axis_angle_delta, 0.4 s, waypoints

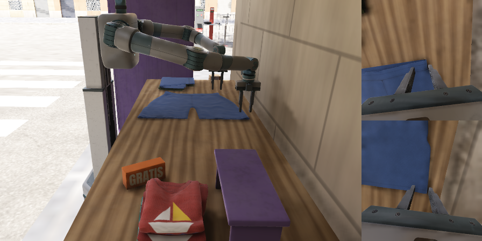R 774 -182 51, 0 0 -100, 100 3 0, 46. L 645 245 57, 0 0 -100, 100 3 0, 46. Base. Camera 472 -1667 593, -4 92 -38, 100 5 1

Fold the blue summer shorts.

right position: -0.3 0.1 -3.9; rotation: -0.16 -0.54 0.83 0.1
left position: -0.1 0.1 -4.3; rotation: -0.01 0.13 0.99 0.1
base: 0.0 0.0 0.0
